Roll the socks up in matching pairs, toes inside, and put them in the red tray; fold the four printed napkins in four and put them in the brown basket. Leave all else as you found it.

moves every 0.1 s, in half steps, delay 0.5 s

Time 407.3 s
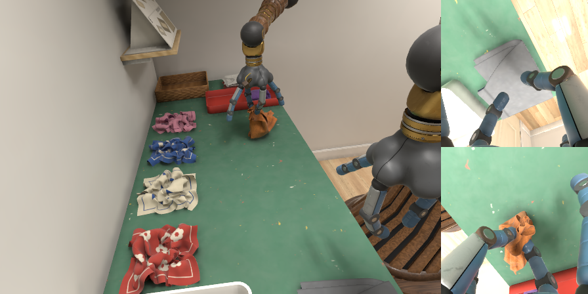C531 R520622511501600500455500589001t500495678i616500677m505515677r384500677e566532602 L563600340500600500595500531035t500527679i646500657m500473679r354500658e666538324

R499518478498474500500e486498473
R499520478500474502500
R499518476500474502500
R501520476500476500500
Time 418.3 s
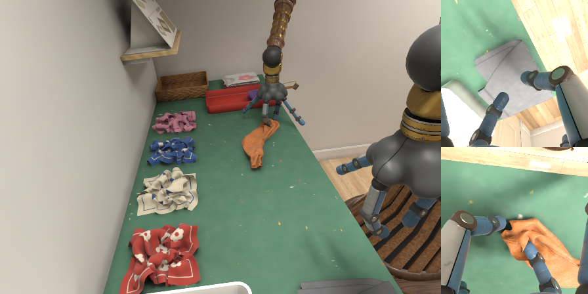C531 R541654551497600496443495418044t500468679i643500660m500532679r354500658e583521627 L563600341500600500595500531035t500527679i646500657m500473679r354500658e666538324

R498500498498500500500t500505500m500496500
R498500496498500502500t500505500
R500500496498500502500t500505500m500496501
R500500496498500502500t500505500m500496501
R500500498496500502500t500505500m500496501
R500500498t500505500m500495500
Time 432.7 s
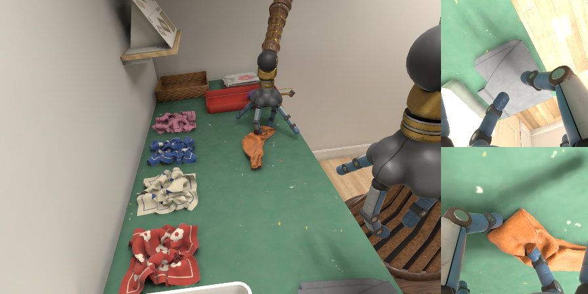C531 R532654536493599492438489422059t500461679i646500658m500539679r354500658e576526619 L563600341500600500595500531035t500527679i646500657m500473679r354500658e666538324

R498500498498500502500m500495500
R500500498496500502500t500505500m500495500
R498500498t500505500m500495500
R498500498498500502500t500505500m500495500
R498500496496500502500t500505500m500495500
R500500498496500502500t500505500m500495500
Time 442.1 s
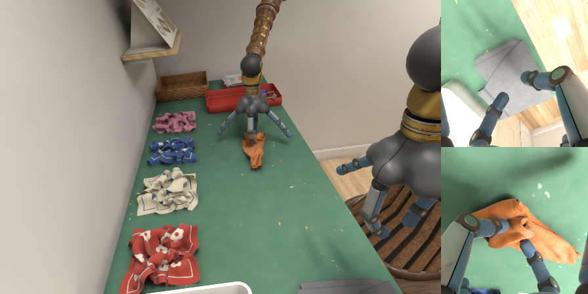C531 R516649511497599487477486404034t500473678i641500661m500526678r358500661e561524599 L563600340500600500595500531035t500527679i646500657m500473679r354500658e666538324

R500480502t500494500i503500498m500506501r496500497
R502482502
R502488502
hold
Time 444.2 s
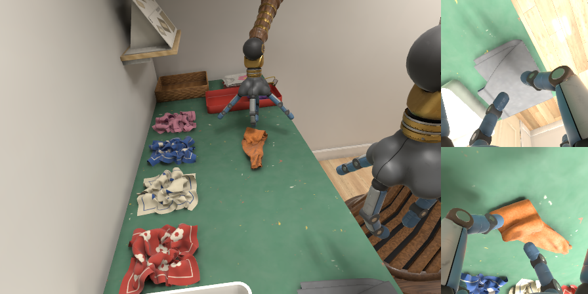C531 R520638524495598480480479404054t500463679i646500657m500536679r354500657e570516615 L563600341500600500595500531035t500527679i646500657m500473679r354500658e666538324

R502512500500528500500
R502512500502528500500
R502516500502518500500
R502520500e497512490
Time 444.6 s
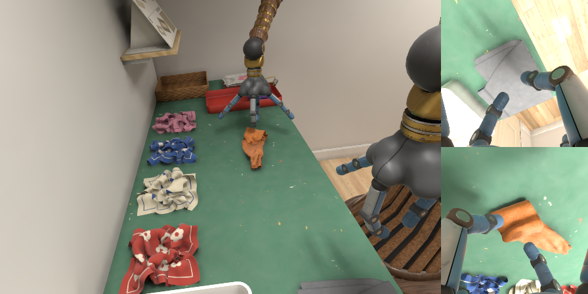C531 R520639524495598480476480405055t500463679i646500657m500537679r354500657e570517615 L563600340500600500595500531035t500527679i646500657m500473679r354500658e666538324

R502520502e497512490
R502520502e498510492
R502520502
R500520502
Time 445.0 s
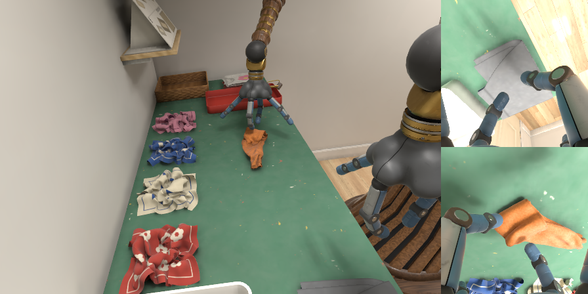C531 R520642523492598482459481411058t500461679i646500657m500539679r354500657e571521615 L563600341500600500595500531035t500527679i646500657m500473679r354500658e666538324

R502520500
R502518500
R502514502
R502510502
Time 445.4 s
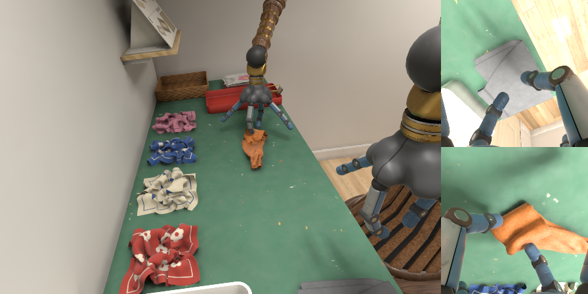C531 R520647524492598482459481411058t500461679i646500657m500539679r354500657e571524613 L563600341500600500595500531035t500527679i646500657m500473679r354500658e666538324

R502508502
R502506502
R502504502
hold
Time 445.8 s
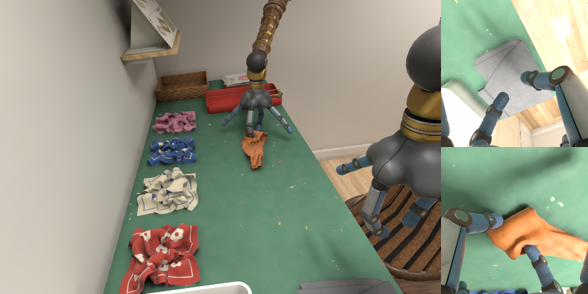C531 R520651523492598482459481411058t500461679i646500657m500539679r354500657e571527612 L563600340500600500595500531035t500527679i646500657m500473679r354500658e666538324

hold
hold
R500500500498500502500t500505500m500494500
R500500498496500502500t500511500m500489500
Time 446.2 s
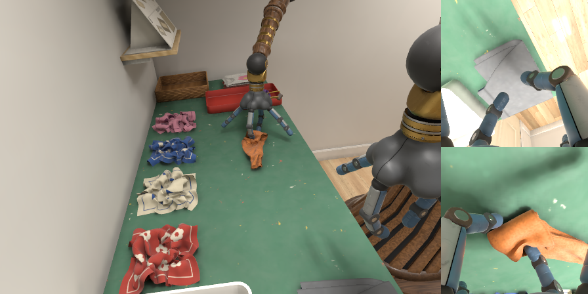C531 R520653523492598482459481411058t500461679i646500657m500539679r354500657e571528612 L563600341500600500595500531035t500527679i646500657m500473679r354500658e666538324

R500498498t500511500m500488500
R500498498498500500500t500512500m500487500
R500500496498500502500t500512500m500487499
R500500496496500502500t500512500m500487499
R500498498t500504498m500493497
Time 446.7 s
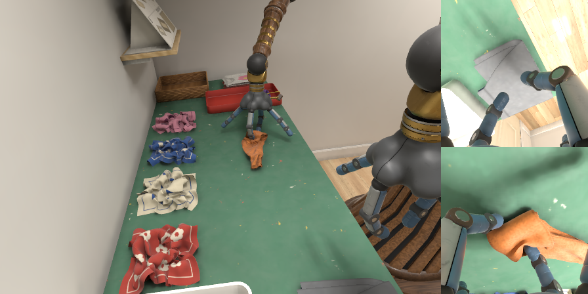C531 R520653523491598481459479411049t500466679i646500657m500535679r354500657e572528612 L563600340500600500595500531035t500527679i646500657m500473679r354500658e666538324

R498498498498500500500t500511494i495500504m500482491r503500503
R498500496496500502500t500517490i493500506m500473484r507500506
R500500496t500519490i492500506m500473483r508500507
R502500498498500502500i492500506m500477485r508500506
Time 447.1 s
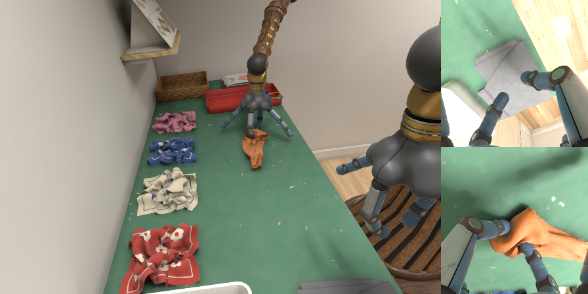C531 R519653522490597479459477412021t500481679i646500657m500521680r354500657e572529612 L563600340500600500595500531035t500527679i646500657m500473679r354500658e666538324

R500500498496500502500i492500506r508500506
R500500496i492500505r508500506
R500498496i492500505r508500505
R500500496496500500500i492500505r508500505
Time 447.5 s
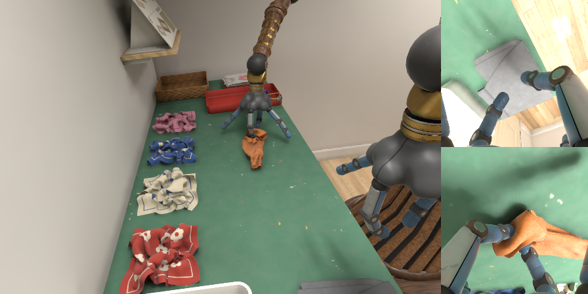C531 R519653521489597477460475412005t500487676i640500662m500512676r359500662e573530612 L563600341500600500595500531035t500527679i646500657m500473679r354500658e666538324

R500500496i492500505r505500503
R500500498496500502500i492500504r506500503
R500500496i492500504
R500500498498500502500i493500504r505500502
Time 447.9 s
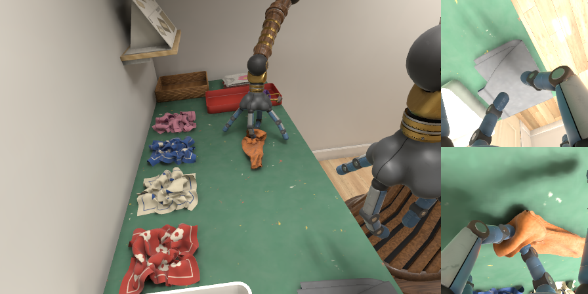C531 R518653520489596476460473412005t500488677i630500669m500512676r369500669e573530612 L563600341500600500595500531035t500527679i646500657m500473679r354500658e666538324

R500498496498500502500r505500502
Rr505500502
R500500500498500500500r505500502
hold
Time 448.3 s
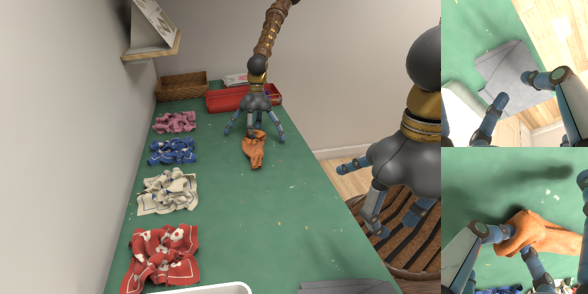C531 R518653518488596474460471413005t500488676i620500674m500512676r377500674e574532613 L563600341500600500595500531035t500527679i646500657m500473679r354500658e666538324

hold
hold
R500492498510498495500e472482476
R500486496521496491500e451470453
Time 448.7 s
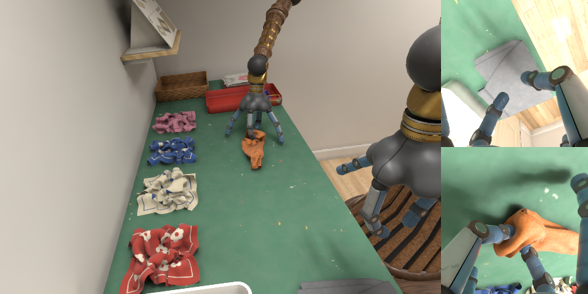C531 R517653518487595473460470413005t500488676i616500677m500512676r383500676e574532613 L563600341500600500595500531035t500527679i646500657m500473679r354500658e666538324

R498484492525496490500e446468443
R498486492525496490500e448470439
R498484494525494488500
R500484494525494490500
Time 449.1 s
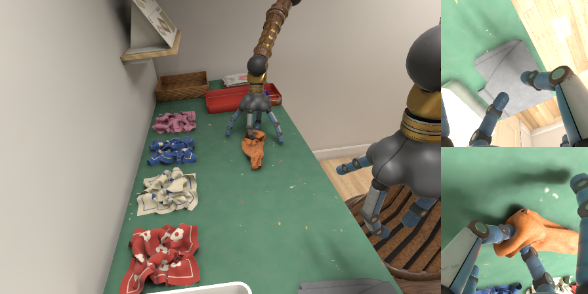C531 R517652518489596475460472413005t500488676i616500677m500512676r384500677e572530611 L563600341500600500595500531035t500527679i646500657m500473679r354500658e666538324

R497486490525494490500
R497488488525492490500m500477485
R495488486528492492500
R495490486528492492500
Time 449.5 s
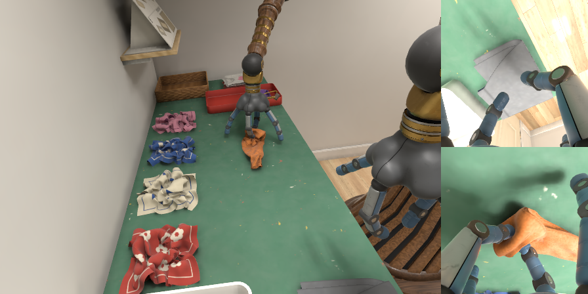C531 R517649517497600493462493408005t500487677i616500677m500512676r384500677e562524599 L563600340500600500595500531035t500527679i646500657m500473679r354500658e666538324

R497490486526490492500
R497490488526490492500
R497490488526492492500e481500413
R497492486526490494500t500517489e485502411
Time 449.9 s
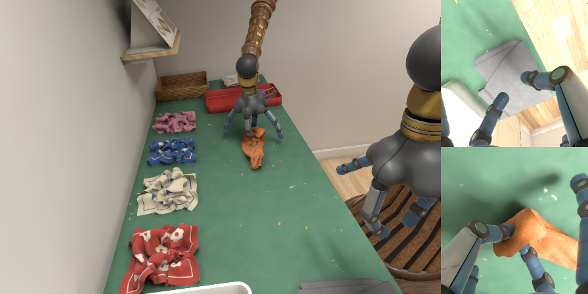C531 R516647515504599512467513406005t500487677i616500677m500511676r384500677e553520584 L563600341500600500595500531035t500527679i646500657m500473679r354500658e666538324

R495494482526488494500e488506403
R497498480526486496500
R499500480526484498500
R499500480526484496500
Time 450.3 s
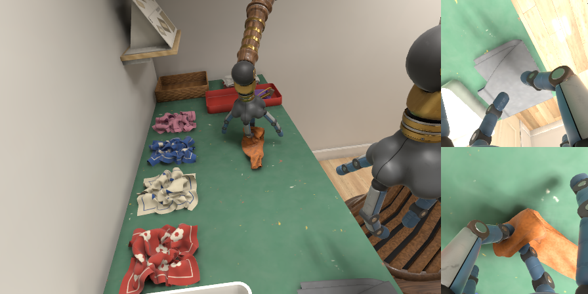C531 R515645512509595531475533409005t500486677i616500677m500511675r384500677e548519567 L563600341500600500595500531035t500527679i646500657m500473679r354500658e666538324

R499500480526486496500
R499502480526486498500
R501506480522484501500
R503510482516484501500
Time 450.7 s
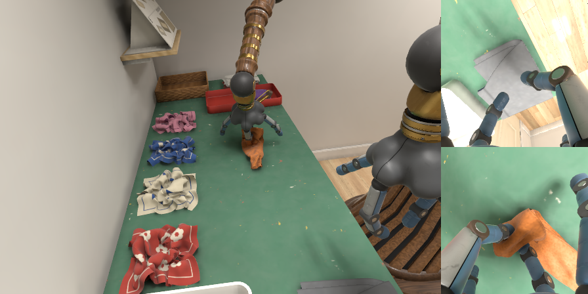C531 R514644508508586550486550415005t500486678i616500677m499510675r384500677e547521549 L563600340500600500595500531035t500527679i646500657m500473679r354500658e666538324

R503512484514486501500
R503510486512488501500e523538455
R504506492508492502500e519532475
R502502500
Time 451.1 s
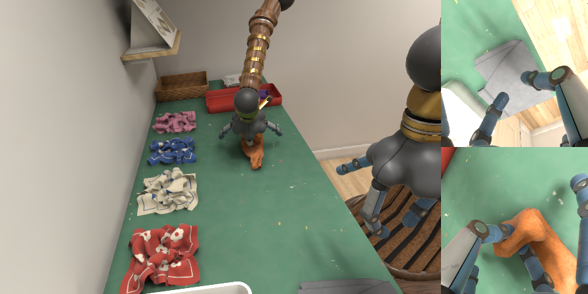C531 R513645504504576565496565424005t500486678i616500677m499510675r384500677e549526531 L563600340500600500595500531035t500527679i646500657m500473679r354500658e666538324

hold
hold
hold
hold
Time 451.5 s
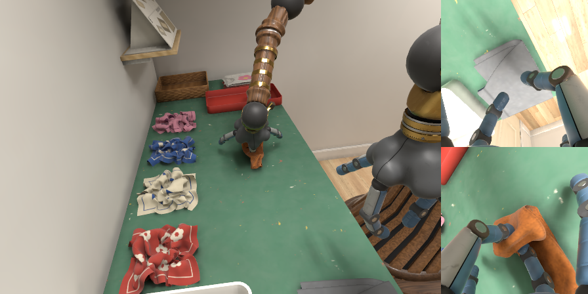C531 R513647501498570572502572430005t500486678i616500677m499510675r384500677e553532523 L563600340500600500595500531035t500527679i646500657m500473679r354500658e666538324

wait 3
R502498500486498499500
R502496496474498498500t500513491i504500498m501485489r495500498
R500496496468500498500t500498497i516500491m501502498r483500491
R502500494468500498500t500485500i517500490m501519503r478500487
R502500494468500498500t500482502i524500484m501523505r476500484e488480565
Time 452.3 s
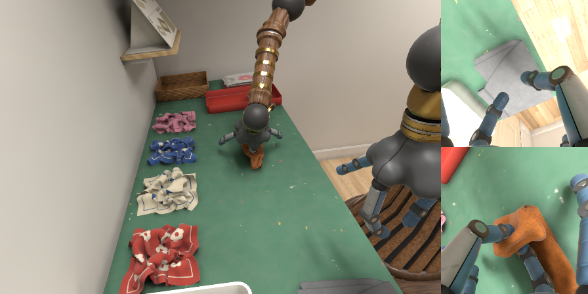C531 R513647501497570572502572431005t500486678i616500677m499510675r384500677e553532522 L563600340500600500595500531035t500527679i646500657m500473679r354500658e666538324

R504500494466498498500t500483503i518500487m501523505r484500488
R502498494466498498500t500493501m501510502
R502498496468500498500t500499500m500502500
R502496496468500496500r497500497
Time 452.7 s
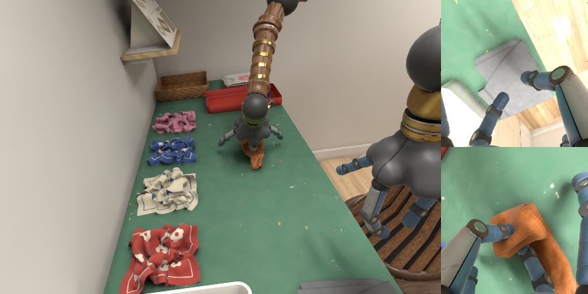C531 R513647499497582558504558418009t500483676i625500673m499512674r374500672e549527538 L563600341500600500595500531035t500527679i646500657m500473679r354500658e666538324

R504498496466500496500
R504498496466500498500t500501500e512506571
R504498496468498498500
R502496496468498498500r496500496
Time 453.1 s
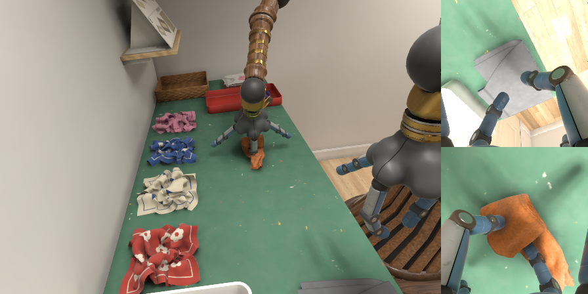C531 R513648496497593536505536407049t500466679i645500658m500534679r357500660e548524554 L563600340500600500595500531035t500527679i646500657m500473679r354500658e666538324

R502496498466500496500
R502496502466500496500
R502496502468498498500
R502500502480500499500
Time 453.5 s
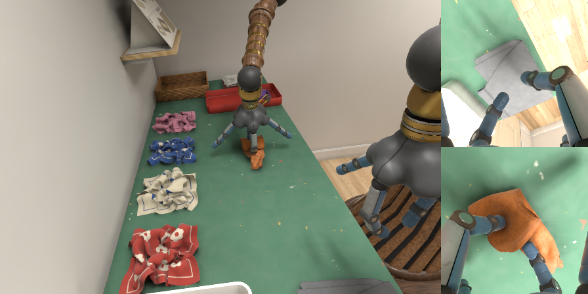C531 R513648494499599513506513401047t500467679i646500658m500533679r357500660e550525570 L563600341500600500595500531035t500527679i646500657m500473679r354500658e666538324

R502504502e504506506
R502506500
R500506502
hold
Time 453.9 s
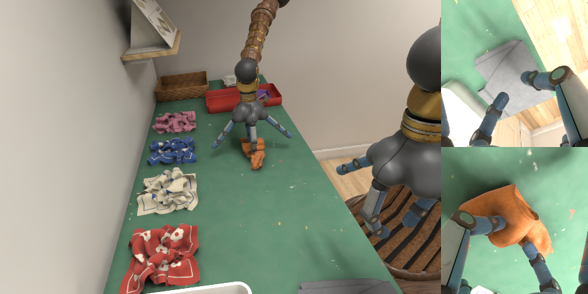C531 R513647492501599488507488401047t500467679i646500658m500533679r357500660e557530585 L563600341500600500595500531035t500527679i646500657m500473679r354500658e666538324

R502500504
hold
hold
R502492502
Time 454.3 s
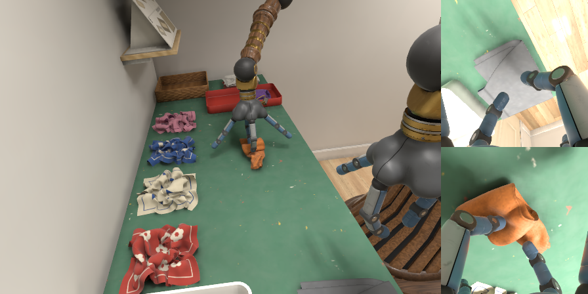C531 R513648492502598483507483402047t500467679i646500658m500533679r357500660e558531586 L563600340500600500595500531035t500527679i646500657m500473679r354500658e666538324

R502484502
R502480502
R502480500
R502480502
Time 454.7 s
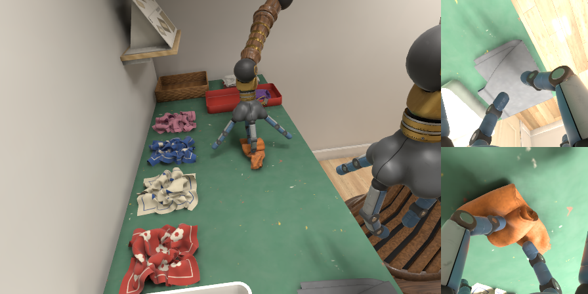C531 R513648492501598483507483402046t500467679i646500658m500533679r357500660e558531586 L563600341500600500595500531035t500527679i646500657m500473679r354500658e666538324

R500480502
R500478502
R502480502
R502488502
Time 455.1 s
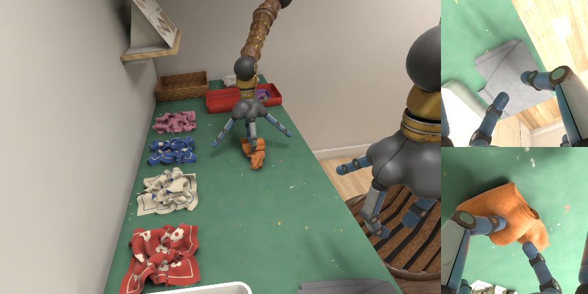C531 R513645492501599483507483402046t500467679i646500658m500533679r357500660e557529587 L563600340500600500595500531035t500527679i646500657m500473679r354500658e666538324

hold
hold
hold
hold
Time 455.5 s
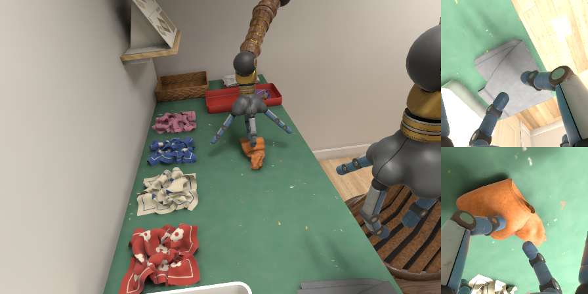C531 R513641492501598483507483402046t500467679i646500658m500533679r357500660e557527588 L563600341500600500595500531035t500527679i646500657m500473679r354500658e666538324

R503496514498500500500t500497500m500503500
R502494526496500500500t500495500m500505500e507496520
R500492532496500500500m500504500e510494525
R502492532496500500500e512498525
R502494530496502500500e511500523
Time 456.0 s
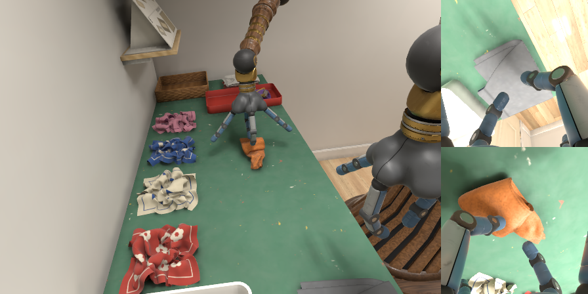C531 R513640492501598483507483402046t500467679i646500658m500533679r357500660e557527588 L563600341500600500595500531035t500527679i646500657m500473679r354500658e666538324

R500494532496502500500
R502494530
R502494530496500498500
R502494530496500498500
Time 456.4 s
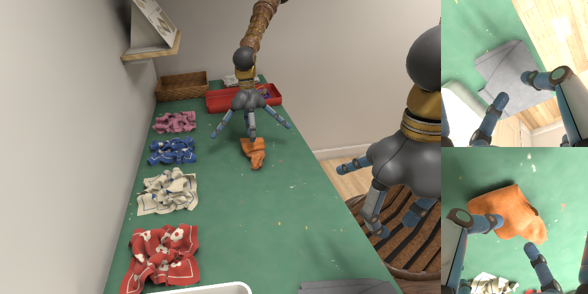C531 R513639498501598480507480402055t500463679i646500658m500537679r357500660e560526594 L563600341500600500595500531035t500527679i646500657m500473679r354500658e666538324

R500494530496502500500
R501494518
hold
hold
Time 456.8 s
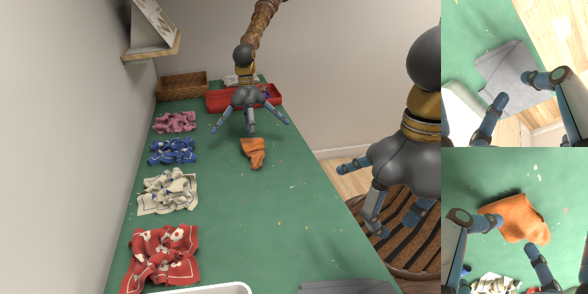C531 R513638504501597477506477403056t500462679i646500658m500537679r357500660e563525601 L563600340500600500595500531035t500527679i646500657m500473679r354500658e666538324

hold
R508510496502510500500t500497500m500503500
R513520491502518500500
R512524493502512500500e495512484
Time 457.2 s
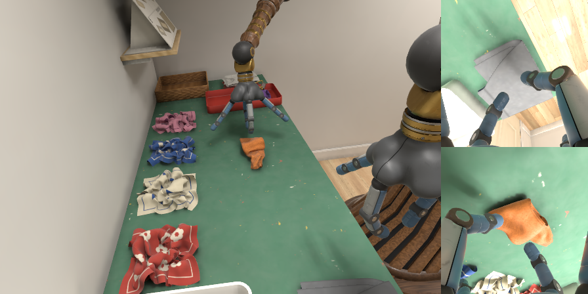C531 R513637508501597476505476403056t500462679i646500658m500537679r357500660e565525604 L563600341500600500595500531035t500527679i646500657m500473679r354500658e666538324

R504524500
R500522502
R502522502
R502522502
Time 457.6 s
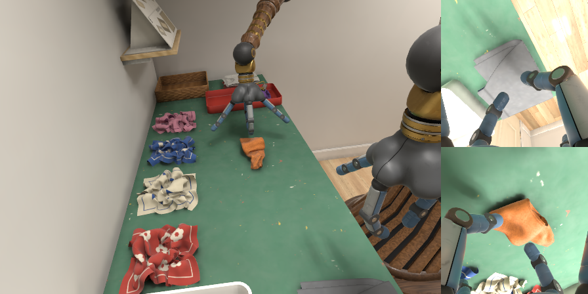C531 R514639507500597477499477403060t500460679i646500658m500539679r357500660e565527603 L563600341500600500595500531035t500527679i646500657m500473679r354500658e666538324

R502522502
R502522502
R502520502
R502516502
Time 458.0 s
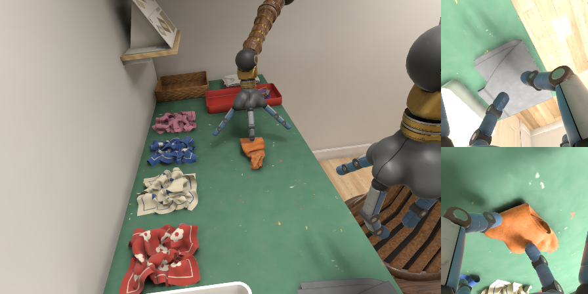C531 R514645506500597477497477403061t500460679i646500658m500540679r357500660e565530601 L563600340500600500595500531035t500527679i646500657m500473679r354500658e666538324

R502512502
R502508502
R502506502
R502504502
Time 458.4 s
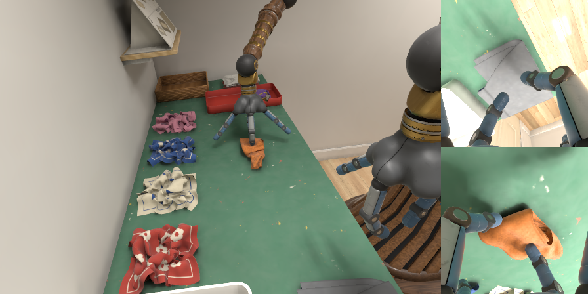C531 R514650506500597477497477403062t500460679i646500658m500541679r357500660e566533600 L563600341500600500595500531035t500527679i646500657m500473679r354500658e666538324

hold
Rm500499500
hold
hold
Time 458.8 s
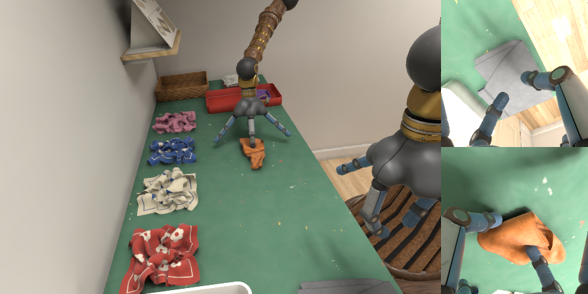C531 R514652506500597477497477403062t500460679i646500658m500541679r357500660e566534599 L563600341500600500595500531035t500527679i646500657m500473679r354500658e666538324

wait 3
R500500500t500502500m500498500r497500497
R500500498498500500500t500507500m500492500
R502500496t500512500m500488500e496500494
R502500498498500500500t500512500m500488500e496500494
R502500498498500500500t500512500m500487500e498502494
R502500498t500512500m500486499
R504502496498500500500t500512500m500485499
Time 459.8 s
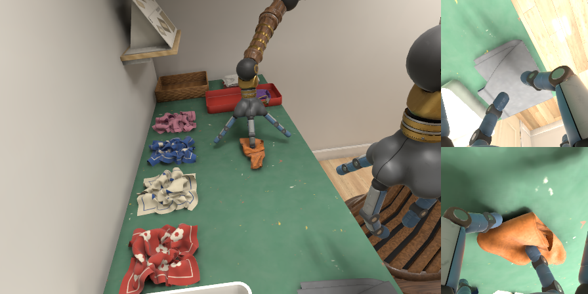C531 R514652506500597476497476403057t500462679i646500658m500539679r358500661e566535599 L563600340500600500595500531035t500527679i646500657m500473679r354500658e666538324

R502502496t500505498m500490496r497500497
R502502498498500500500t500512493i497500503m500478488r500500499
R502502498t500519489i493500506m500468481r503500503
R502502498498500500500t500519489i491500508m500470482r506500505
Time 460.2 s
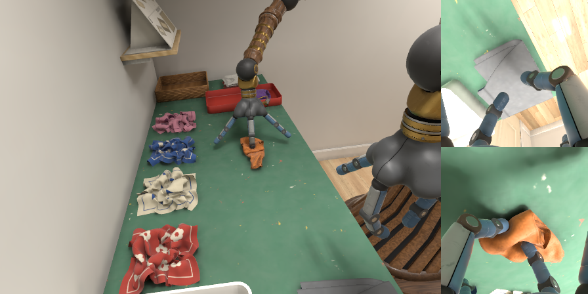C531 R514652505499597475497475403030t500477679i646500658m500527681r358500661e566534599 L563600340500600500595500531035t500527679i646500657m500473679r354500658e666538324

R502502496i492500506m500476485r506500504
R502502496498500500500i491500506r507500505
R502502496i494500504
R504502496498500500500i498500501r507500504
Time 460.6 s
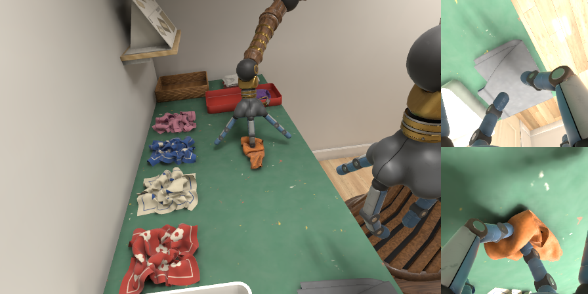C531 R514652503499596473497473404007t500488676i643500660m500514676r361500664e566535599 L563600341500600500595500531035t500527679i646500657m500473679r354500658e666538324

R504502494
R502502494498500500500r505500503
R502502494496500500500r506500503
R504502494i505500497r506500503
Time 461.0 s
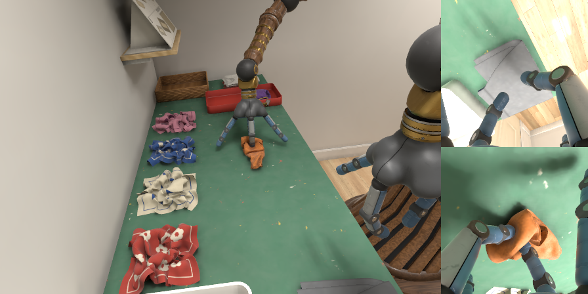C531 R514652503499596472497472404005t500488676i627500672m500513676r368500669e567536599 L563600341500600500595500531035t500527679i646500657m500473679r354500658e666538324

hold
R502502496498500500500t500515491r505500502
Rr504500502
Rr504500502
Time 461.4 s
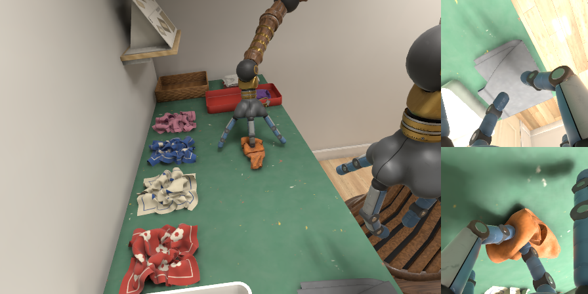C531 R514652501499596470497470405005t500488676i624500674m500513676r375500673e567537599 L563600341500600500595500531035t500527679i646500657m500473679r354500658e666538324

hold
hold
hold
hold
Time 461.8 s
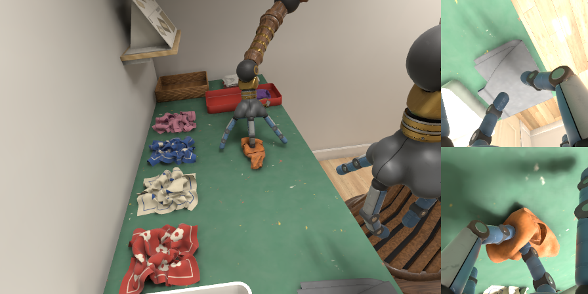C531 R514652501499595470497470405005t500488676i629500671m500513676r382500676e567537599 L563600341500600500595500531035t500527679i646500657m500473679r354500658e666538324

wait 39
R502502500502500500500
R502496496510500499500
R502490492522498501500
R503488490526498500500
R501486490528498500500
R502484492528498500500e458466434
R502482492528498500500e460468428
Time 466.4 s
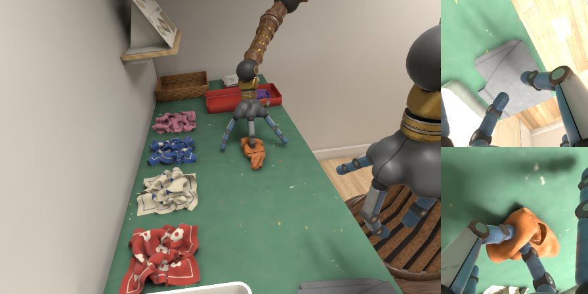C531 R514652501499596473497473404005t500488676i629500671m500513676r384500677e566536597 L563600341500600500595500531035t500527679i646500657m500473679r354500658e666538324

R501484488532498500500e463474416
R501486482534496500500e466480404
R503486478536496500500e469482392
R503486480536496502500
